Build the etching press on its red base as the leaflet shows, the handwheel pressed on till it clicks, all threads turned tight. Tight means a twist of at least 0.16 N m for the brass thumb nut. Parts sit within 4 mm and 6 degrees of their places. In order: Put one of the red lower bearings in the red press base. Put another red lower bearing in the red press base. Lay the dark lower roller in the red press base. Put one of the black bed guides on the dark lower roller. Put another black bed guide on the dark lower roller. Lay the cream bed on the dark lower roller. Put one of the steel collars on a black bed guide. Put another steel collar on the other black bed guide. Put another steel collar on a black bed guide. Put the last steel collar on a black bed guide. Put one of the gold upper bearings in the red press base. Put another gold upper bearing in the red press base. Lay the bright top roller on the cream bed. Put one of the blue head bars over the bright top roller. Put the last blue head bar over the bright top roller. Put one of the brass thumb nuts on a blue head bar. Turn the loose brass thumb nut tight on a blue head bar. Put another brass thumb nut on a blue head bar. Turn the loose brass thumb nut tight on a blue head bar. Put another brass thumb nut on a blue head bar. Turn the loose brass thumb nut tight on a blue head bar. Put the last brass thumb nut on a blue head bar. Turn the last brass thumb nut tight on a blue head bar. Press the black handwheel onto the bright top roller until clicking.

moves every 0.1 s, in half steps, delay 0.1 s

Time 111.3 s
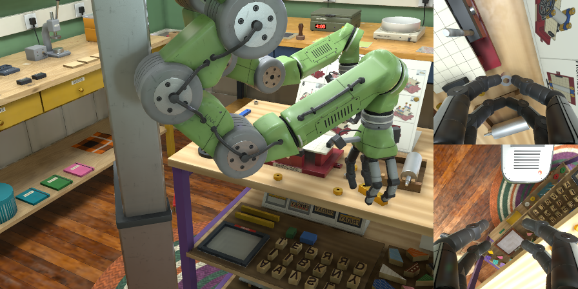C526 R573634463500600500476500597048t518468646i518532647m482532646r482468647e504597445 L596648594507599492581499559012t519514645i518487645m482495642r482507643e526601564

L408444537498490502500
L405470539498488504500
L406498537500488504500
Re492500499 L430518529500492504500e452490479
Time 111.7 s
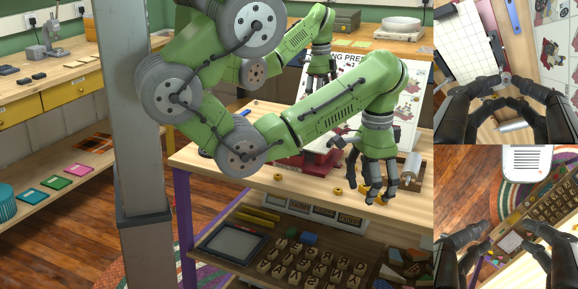C526 R574634463500600500476500597048t518468646i518532647m482532646r482468647e504597445 L575636602508599492576499565012t519514645i518487645m482495642r482507643e514598563

L459524519498496502500
L483518511t500491497i500513495m500504498r500494497
L496510506500500502500t500495499i500507498m500498501r500499500
Lt500496499i500505499m500497502r500501501
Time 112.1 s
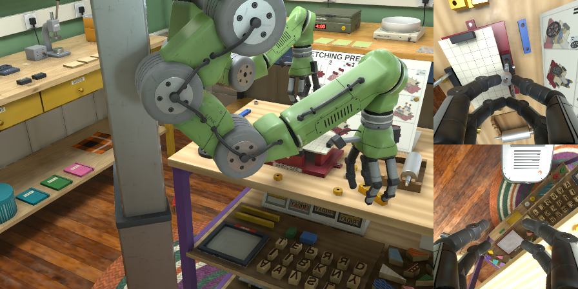C526 R573634463500600500476500597048t518468646i518532647m482532646r482468647e504597446 L565639606508599492573500569012t519514645i518487645m482495642r482507643e507598561

L502504502i500506498
Lm500499500
L500508504t500494498i500508497m500501499r500498499
L500514506
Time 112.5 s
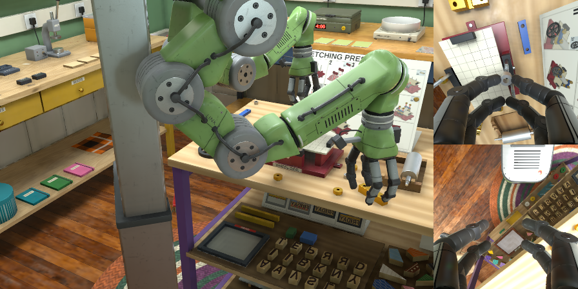C526 R574634463500600500476500597048t518468646i518532647m482532646r482468647e504597446 L564639606507599492573500568013t519515646i518486646m482492644r482508644e507598561

L502516506
L502514504
L502514502
L502516502
